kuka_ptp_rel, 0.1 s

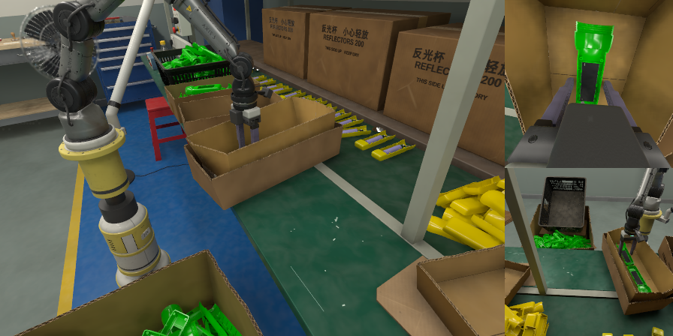R joints -18 28 24 90 0 38 140, 431 136 76, 0 0 -100, -85 53 0, 54. Camera 722 -526 481, -33 78 -54, 93 36 -6

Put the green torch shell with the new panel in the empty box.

PTP_REL {A1 0.00, A2 -1.34, A3 -0.97, A4 0.02, A5 0.00, A6 2.29, A7 0.00}
